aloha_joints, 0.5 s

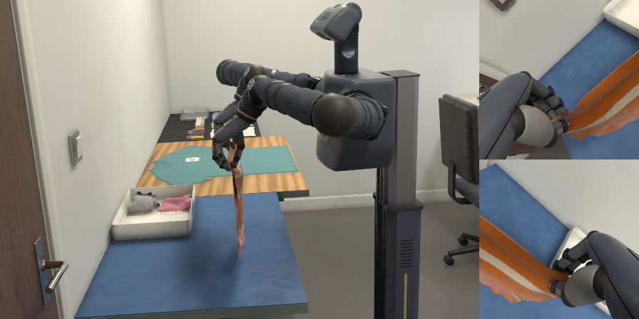R joints 104 26 -83 128 76 -99 100, 403 -33 329, -7 0 -100, 100 0 -7, 0, tips 16 39 124, 21 54 125, 4 55 125, -13 48 122, -27 50 110. L joints 115 62 -96 135 80 -77 63, 422 184 329, -7 1 -100, -98 21 7, 1, tips 18 -42 122, 21 -57 125, 4 -58 125, -12 -53 122, -28 -55 109. Torso joints 737. Base. Camera 552 1682 748, -10 -96 -26, -99 12 -6
[2.003, 1.080, -1.678, 2.349, 1.404, -1.349, 1.104, 0.01, 0.018, -0.042, 0.122, 0.021, -0.057, 0.125, 0.004, -0.058, 0.125, -0.012, -0.053, 0.122, -0.028, -0.055, 0.109, 1.813, 0.459, -1.454, 2.235, 1.319, -1.727, 1.739, 0.00, 0.016, 0.039, 0.124, 0.021, 0.054, 0.125, 0.004, 0.055, 0.125, -0.013, 0.048, 0.122, -0.027, 0.050, 0.110, 0.737, 0.000, 0.000, 0.000]

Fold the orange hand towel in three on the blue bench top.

[1.828, 1.034, -1.754, 2.258, 1.113, -1.191, 1.123, 0.00, 0.017, -0.052, 0.118, 0.020, -0.050, 0.122, 0.004, -0.054, 0.124, -0.012, -0.053, 0.121, -0.027, -0.056, 0.109, 1.698, 0.486, -1.593, 2.169, 1.038, -1.615, 1.675, 0.00, 0.017, 0.054, 0.118, 0.020, 0.045, 0.122, 0.004, 0.050, 0.123, -0.013, 0.048, 0.122, -0.027, 0.050, 0.110, 0.737, 0.000, 0.000, 0.000]
